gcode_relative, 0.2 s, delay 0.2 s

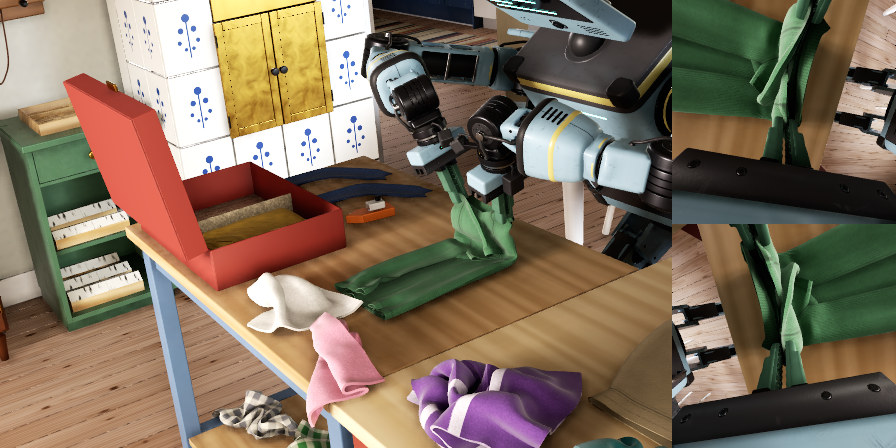R 453 -34 106, -23 23 -95, 97 1 -23, 7. L 450 100 104, -23 -24 -94, -97 -1 24, 6. Base. Camera 1461 1417 791, -42 -83 -38, -86 49 -11

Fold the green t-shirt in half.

T1 G91 G1 X0.0 Y0.0 Z0.0 A0.0 B0.0 C0.0 S6.9
T2 G91 G1 X0.0 Y0.0 Z0.0 A0.0 B0.0 C0.0 S7.2
M100 (base) 0.3 0.0 0.0
